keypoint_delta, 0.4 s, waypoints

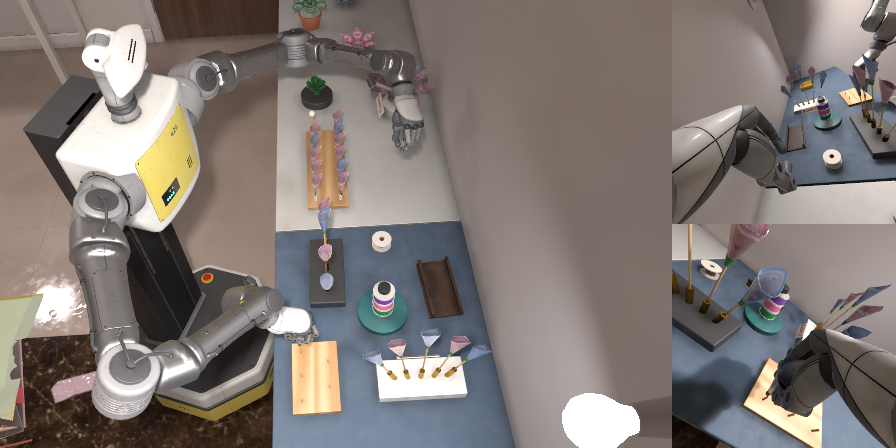R -131 1295 636, 0 100 -1, 100 0 7, 13, tips 16 33 134, 25 63 135, 6 62 135, -11 44 64. L 151 1153 1150, -13 94 -31, -40 24 89, 4, tips 17 -36 122, 18 -65 124, 7 -47 80, -11 -44 71. Base. Camera 1397, -2 79 61, 100 3 0

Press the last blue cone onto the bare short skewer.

R489461579513501505486501504t502527490i498486495m500486493r500501497 L501501501500498495497500503t500500500i500500500m500500500r500500500 B500500500
